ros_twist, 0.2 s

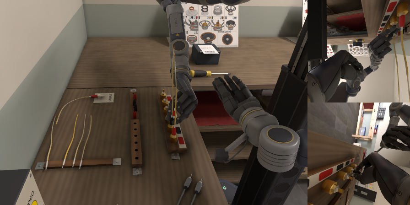R 313 5 63, 63 48 -61, -60 80 0, 0, tips 15 36 124, 16 58 125, 7 44 65, -9 41 57, -21 41 53. L 204 33 196, 34 -82 46, 48 57 66, 0, tips 15 -41 123, 22 -51 126, 4 -50 125, -12 -51 122, -27 -53 109. Base. Camera 466 542 493, -14 -82 -56, -99 15 3

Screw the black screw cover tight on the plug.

right_twist: {linear: {x: -0.005, y: 0.002, z: -0.003}, angular: {x: 0.00, y: 0.01, z: -1.09}}
right_gripper: {position: 0.000}
right_thumb: {thumb_x: 0.000, thumb_y: 0.000, thumb_z: 0.000}
right_index: {index_x: 0.000, index_y: 0.000, index_z: 0.000}
right_middle: {middle_x: 0.000, middle_y: 0.000, middle_z: -0.007}
right_ring: {ring_x: -0.002, ring_y: 0.004, ring_z: -0.005}
right_little: {little_x: 0.000, little_y: 0.000, little_z: 0.000}
left_twist: {linear: {x: 0.002, y: 0.001, z: 0.000}, angular: {x: 0.00, y: 0.00, z: 0.00}}
left_gripper: {position: 0.000}
left_thumb: {thumb_x: 0.000, thumb_y: 0.000, thumb_z: 0.000}
left_index: {index_x: 0.000, index_y: 0.000, index_z: 0.000}
left_middle: {middle_x: 0.000, middle_y: 0.000, middle_z: 0.000}
left_ring: {ring_x: 0.000, ring_y: 0.000, ring_z: 0.000}
left_little: {little_x: 0.000, little_y: 0.000, little_z: 0.000}
cmd_vel: {linear: {x: 0.000, y: 0.000}, angular: {z: 0.00}}
